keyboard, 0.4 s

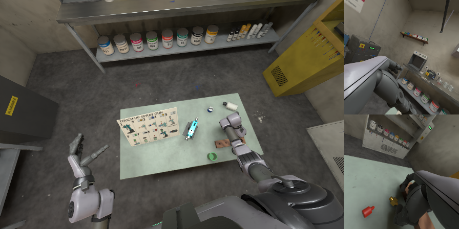R 519 923 202, 3 100 -1, 83 -3 -56, 20, tips 15 22 109, 23 70 110, 5 43 75, -11 40 66, -27 38 60. L -341 506 68, 25 36 90, 91 22 -34, 96, tips 15 12 123, 26 -105 124, 5 -106 125, -16 -106 122, -40 -102 103. Base. Head -18 69. Camera 958, 0 93 36, 100 0 0

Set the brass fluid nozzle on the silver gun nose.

R> f29 w1 x1
